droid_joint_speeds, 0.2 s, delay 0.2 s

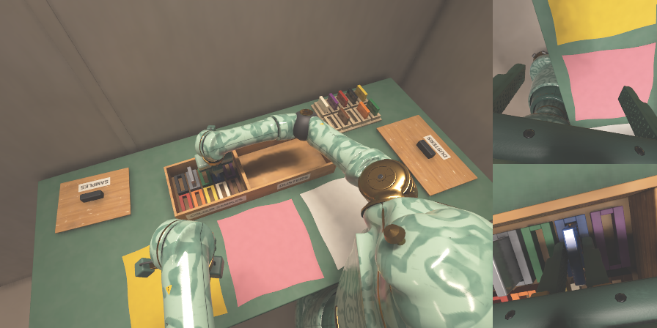R joints 67 57 -52 95 101 -124 135, 543 -423 48, 11 -23 -97, -91 -42 0, 19. L joints 133 4 -102 81 156 -105 105, 475 -32 256, 0 0 -100, 0 -100 0, 110. Torso joints 248. Base. Camera 356 78 870, 8 -54 -84, -99 -9 -4

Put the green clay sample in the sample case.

[0.13, 0.04, -0.02, 0.03, 0.17, -0.15, 0.09, 0.76, 0.00, 0.00, 0.00, 0.00, 0.00, 0.00, 0.00, 0.00, 0.000, 0.000, 0.000, 0.00]
